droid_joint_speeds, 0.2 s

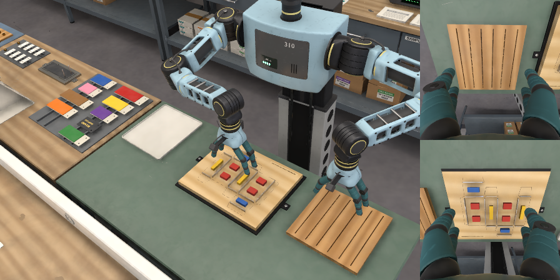R joints 79 11 -76 87 -101 101 -12, 452 22 164, -1 0 -100, -7 -100 0, 112, tips 19 -66 131, 19 65 131, -19 65 131, -19 -66 131. L joints 107 80 -109 114 -88 87 -61, 414 356 152, 0 -1 -100, -8 -100 1, 112, tips 18 66 131, 19 -66 131, -19 -66 131, -19 66 131. Torso joints 769. Base. Camera 1202 594 1124, -55 -48 -68, -58 81 -10

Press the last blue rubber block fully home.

done
